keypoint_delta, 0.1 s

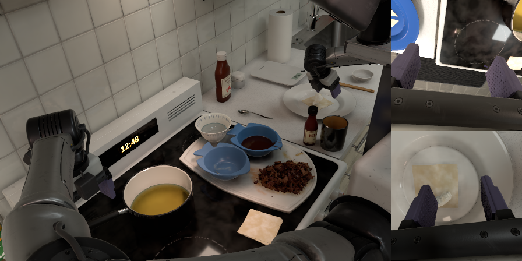R 426 684 1146, 42 87 24, 58 -5 -81, 62. L -259 490 462, 0 100 0, 62 0 79, 94. Base. Camera 1677, -6 58 81, 100 10 0

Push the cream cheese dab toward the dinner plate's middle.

R493500495499500500499500500 L500500500 B500500500
